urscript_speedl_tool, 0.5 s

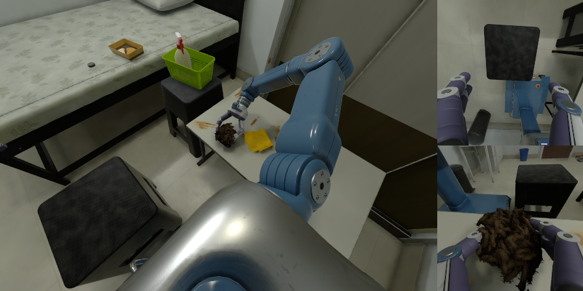R 40 571 418, -50 52 -70, -81 1 58, 69, tips 0 -46 145, 12 38 147, -12 43 147. L -495 265 106, 0 100 0, 71 0 71, 126, tips 0 75 145, 12 -74 147, -12 -74 147. Camera 1121, 1 85 52, 100 -1 0

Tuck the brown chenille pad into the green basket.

speedl(in_tool([0.040, 0.141, -0.114, -0.45, -0.08, 0.37]), a=5) # right
rq_move(140) # right
set_thumb([0.000, 0.001, 0.000]) # right
set_index([0.000, 0.002, 0.000]) # right
set_middle([0.000, -0.001, 0.000]) # right
speedl(in_tool([0.000, 0.000, 0.000, 0.00, 0.00, 0.00]), a=5) # left
rq_move(0) # left
set_thumb([0.000, 0.000, 0.000]) # left
set_index([0.000, 0.000, 0.000]) # left
set_middle([0.000, 0.000, 0.000]) # left
